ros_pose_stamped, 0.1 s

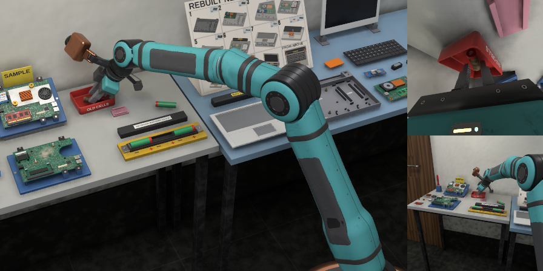R 1033 -56 29, 55 19 -81, -58 79 -20, 24. Camera -94 1209 1351, 37 -65 -66, -85 -52 4
pose: {position: {x: 1.0333, y: -0.0555, z: 0.0288}, orientation: {x: -0.325, y: 0.896, z: -0.004, w: 0.304}}
gripper: {position: 0.0237}

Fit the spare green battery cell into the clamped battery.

pose: {position: {x: 1.0336, y: -0.0553, z: 0.0400}, orientation: {x: -0.328, y: 0.894, z: -0.002, w: 0.304}}
